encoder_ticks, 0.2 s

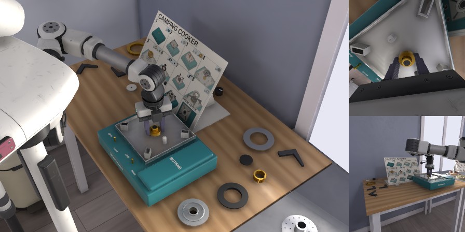R joints -44 98 91 133 85 83 39, 564 -135 89, 0 -1 -100, 79 -61 0, 40. Torso joints 600. Base. Camera -202 -727 1089, 60 40 -70, 55 -83 -1
1545,3165,3088,3563,3012,2993,2491,40,600,0,0,2048

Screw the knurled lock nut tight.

1542,3155,3082,3565,3014,3006,2821,30,600,0,0,2048
